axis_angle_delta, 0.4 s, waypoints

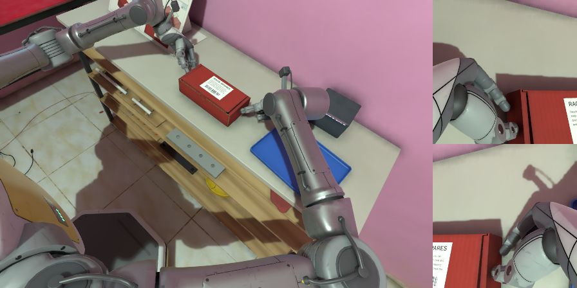R 677 -123 805, -35 74 -58, 81 -8 -58, 8, tips 16 33 135, 17 68 135, 7 47 81, -11 44 72. L 677 127 805, -35 -74 -58, -81 -7 58, 9, tips 16 -32 134, 17 -68 135, 6 -47 80, -11 -44 72. Base. Camera 211 -335 1372, 45 30 -84, 66 -75 9

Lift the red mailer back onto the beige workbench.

right position: 0.1 0.7 -0.3; rotation: 0.00 0.98 -0.18 2.4; gripper: 1.0; thumb: 0.0 -0.2 0.1; index: 0.0 0.1 0.0; middle: 0.0 0.0 0.0; ring: 0.0 -0.1 0.0
left position: 0.0 -0.7 -0.3; rotation: 0.06 0.97 0.22 2.4; gripper: 1.3; thumb: -0.1 0.3 0.1; index: 0.0 0.0 0.0; middle: 0.0 0.0 0.0; ring: 0.0 0.1 0.0
base: 0.0 0.0 0.0
